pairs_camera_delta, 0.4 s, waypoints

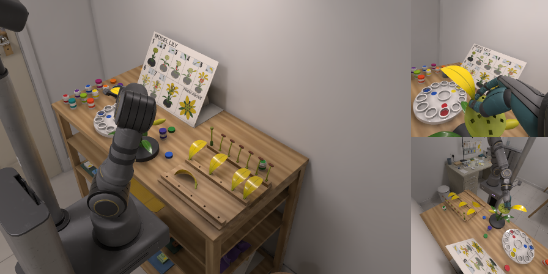R -278 -112 1401, -40 45 80, 49 -63 61, 0, tips 19 35 103, 18 52 104, 5 29 64. Base. Camera 1022, 0 -77 -64

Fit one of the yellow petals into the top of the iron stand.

position x=+0 y=+5 z=+3 rotation rx=+0.0 ry=+0.1 rz=+0.0 thumb thumb_x=+1 thumb_y=+7 thumb_z=-2 index index_x=-1 index_y=-7 index_z=-2 | base forward=+0 left=+0 turn_left=+0.0
